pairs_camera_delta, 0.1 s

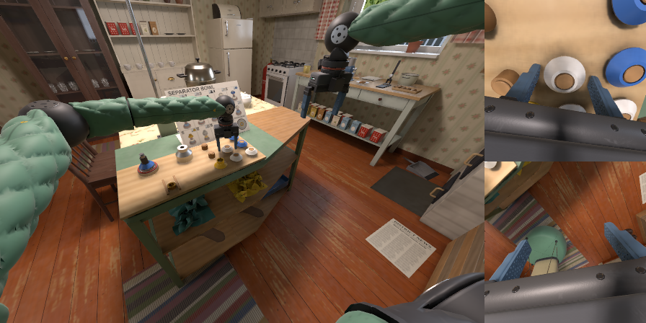R 263 -166 549, 0 79 62, 97 -14 18, 110. L -75 -70 813, 0 79 62, 97 -14 18, 72. Camera 1262, 0 -79 -62

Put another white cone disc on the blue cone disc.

R: position x=+0 y=+0 z=+0 | L: position x=+0 y=-1 z=+0 grip=-17
